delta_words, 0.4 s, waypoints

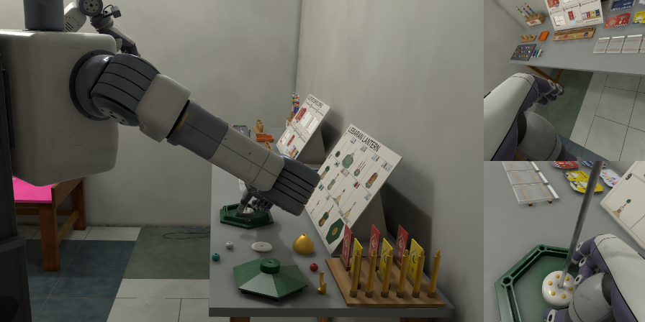R 38 512 1291, -35 89 28, 63 0 77, 40, tips 15 10 124, 15 85 125, 6 44 74, -10 40 64, -22 39 58. L -372 124 1497, 0 100 0, -63 0 -77, 96, tips 15 12 123, 21 -106 124, 4 -106 125, -13 -107 122, -28 -104 102. Base. Camera 528, 1 27 96, 100 -4 0

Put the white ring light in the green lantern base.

R right 8 up 22 near 10 tipright 1 close 2t499502500i500494500m500500500r500500502l500500500 B500500500
